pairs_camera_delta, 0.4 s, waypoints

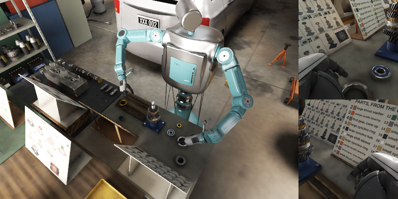R -143 -28 1355, 50 70 51, -35 70 -62, 40, tips 15 9 124, 15 85 126, 6 43 74. L 237 266 1180, -20 20 96, 91 -33 26, 59, tips 15 4 124, 15 -98 126, 6 -43 74. Base. Camera 1105, -4 -67 -74

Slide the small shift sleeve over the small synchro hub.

R: position x=+0 y=+0 z=+0 grip=-1 index index_x=+0 index_y=+0 index_z=+0 middle middle_x=+0 middle_y=+0 middle_z=+0 | L: position x=-7 y=+20 z=+22 rotation rx=-0.2 ry=+0.0 rz=-0.1 thumb thumb_x=+0 thumb_y=-1 thumb_z=+0 index index_x=+0 index_y=+1 index_z=+0 middle middle_x=+0 middle_y=+0 middle_z=-1 | base forward=+0 left=+0 turn_left=+0.0
